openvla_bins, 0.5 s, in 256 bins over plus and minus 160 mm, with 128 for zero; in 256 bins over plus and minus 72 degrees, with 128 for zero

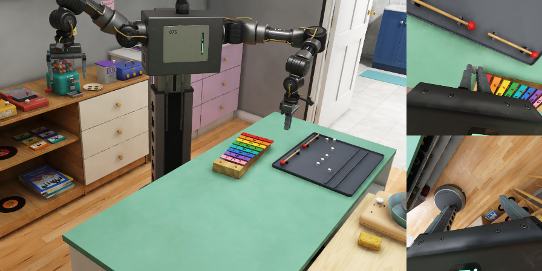R -518 -229 1636, -5 90 44, -95 9 -29, 110. L 383 -41 1943, -5 90 44, -49 37 -79, 13. Base. Camera 1688, 5 -90 -44

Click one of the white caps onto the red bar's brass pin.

128 128 128 128 128 128 255 65 146 126 128 128 128 0 128 128 128
